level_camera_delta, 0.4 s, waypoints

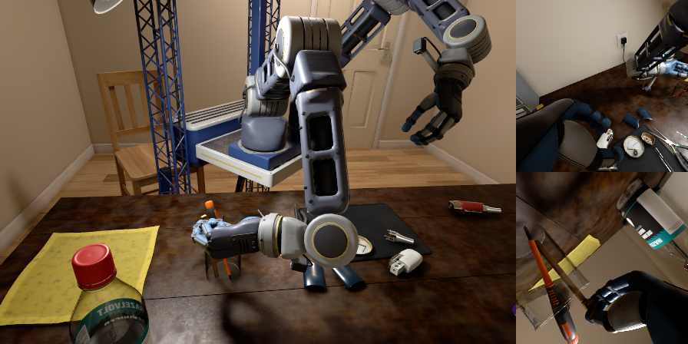R -77 322 419, -58 13 80, -79 12 -60, 5, tips 13 31 105, 20 49 105, 5 48 105, -9 37 47. L 316 188 565, -57 82 10, -9 -18 98, 30, tips 12 -18 105, 20 -60 106, 5 -60 105, -9 -34 55. Camera 452, 1 45 89, 100 -3 0

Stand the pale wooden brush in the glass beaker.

R500499500500500500520t500488499i500511500m500511500r500499503 L500499500500500500501t500500500i500500500r500500499
